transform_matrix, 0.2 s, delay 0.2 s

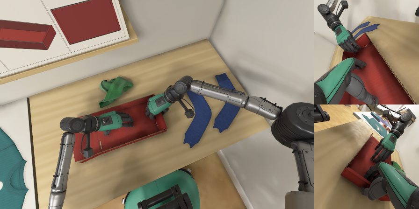R 497 -141 26, 0 -1 -100, 4 100 -1, 25, tips 15 27 124, 20 67 125, 4 67 125, -12 65 121, -27 66 109. L 505 48 15, 2 -2 -100, 0 100 -2, 96, tips 15 10 122, 21 -106 124, 4 -106 125, -13 -107 122, -28 -103 103. Base. Camera 300 -54 676, 35 -14 -93, -38 -93 0
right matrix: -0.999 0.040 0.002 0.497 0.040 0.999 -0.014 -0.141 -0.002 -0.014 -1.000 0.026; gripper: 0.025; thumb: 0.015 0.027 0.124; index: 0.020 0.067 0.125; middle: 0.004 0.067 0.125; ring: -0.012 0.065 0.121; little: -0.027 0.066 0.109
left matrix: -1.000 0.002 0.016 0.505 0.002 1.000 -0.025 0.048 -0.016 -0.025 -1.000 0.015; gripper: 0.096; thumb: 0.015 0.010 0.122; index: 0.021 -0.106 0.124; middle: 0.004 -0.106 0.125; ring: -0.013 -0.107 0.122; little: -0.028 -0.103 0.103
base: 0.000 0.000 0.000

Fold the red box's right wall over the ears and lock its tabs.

right matrix: -0.999 0.040 -0.004 0.498 0.040 0.999 -0.013 -0.141 0.003 -0.013 -1.000 0.023; gripper: 0.010; thumb: 0.016 0.039 0.122; index: 0.021 0.064 0.124; middle: 0.004 0.066 0.125; ring: -0.013 0.065 0.121
left matrix: -1.000 0.008 -0.003 0.503 0.008 1.000 0.003 0.050 0.003 0.003 -1.000 -0.003; thumb: 0.014 0.007 0.124; middle: 0.004 -0.103 0.127; little: -0.028 -0.104 0.102
